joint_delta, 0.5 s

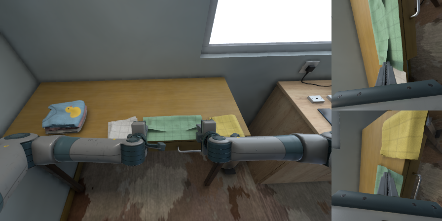R joints 50 45 -91 129 -2 -85 1, 568 -186 859, 77 0 -63, -63 0 -77, 2. L joints 52 29 -93 126 1 -93 2, 566 70 869, 77 -5 -64, -64 0 -77, 2. Torso joints 766. Base. Head -3 49. Camera 133 -4 1489, 66 -3 -75, -5 -100 0

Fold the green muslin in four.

R489506496518490488503503 L500497500499500498500498 B500500500
